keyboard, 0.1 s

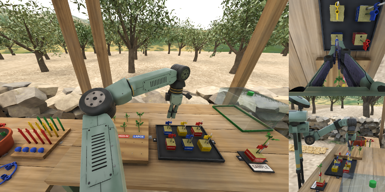R 153 351 442, -3 100 -1, -4 -1 -100, 2. Base. Camera 478, 0 46 89, 100 0 0

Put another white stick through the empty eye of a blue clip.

> d1 f7 x2
